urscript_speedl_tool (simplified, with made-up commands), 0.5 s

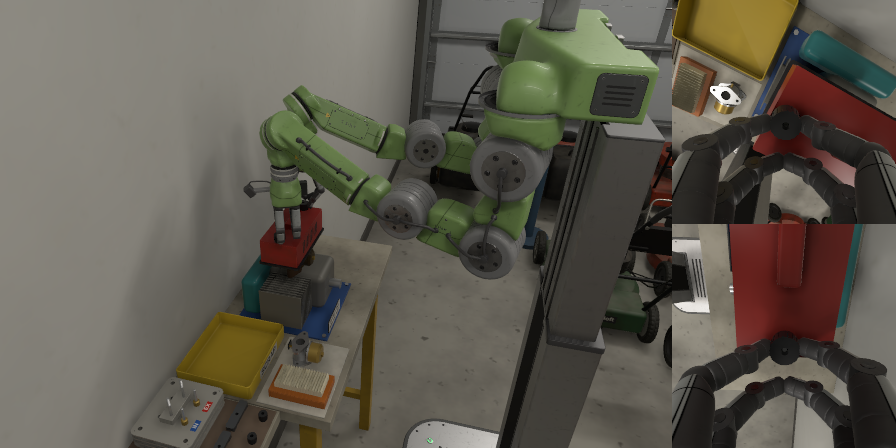R -77 641 1194, 0 100 1, -98 0 21, 18, tips 19 -16 146, 18 18 146, -18 5 142, -18 -6 142. L -110 643 1025, 0 100 0, -17 0 99, 19, tips 18 19 146, 18 -17 146, -18 -6 142, -18 6 142. Base. Camera 1771, 0 51 86, 100 0 0

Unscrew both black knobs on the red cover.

right: speedl(in_tool([0.019, 0.032, 0.000, -0.01, 0.00, -2.18]), a=5)
right: rq_move(248)
right: set_thumb([0.000, 0.000, 0.000])
right: set_index([0.000, 0.000, 0.000])
right: set_middle([0.000, 0.000, 0.000])
right: set_ring([0.000, 0.000, 0.000])
left: speedl(in_tool([0.019, 0.034, -0.001, 0.00, 0.01, -2.19]), a=5)
left: rq_move(246)
left: set_thumb([0.000, 0.000, 0.000])
left: set_index([0.000, 0.000, 0.000])
left: set_middle([0.000, 0.000, 0.000])
left: set_ring([0.000, 0.000, 0.000])
set_base([0.000, 0.000, 0.000])
